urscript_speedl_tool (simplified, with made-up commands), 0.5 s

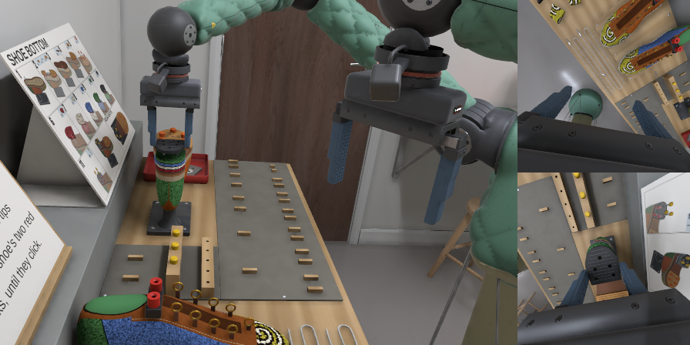R -146 323 875, 1 100 1, -99 1 -11, 56. L 156 207 461, 0 100 0, -74 0 68, 110. Camera 524, 4 40 92, 100 -10 0

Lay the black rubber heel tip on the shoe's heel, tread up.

right: speedl(in_tool([0.002, -0.001, 0.005, 0.00, 0.00, 0.00]), a=5)
right: rq_move(132)
left: speedl(in_tool([-0.001, -0.002, -0.001, 0.00, 0.00, 0.00]), a=5)
left: rq_move(0)
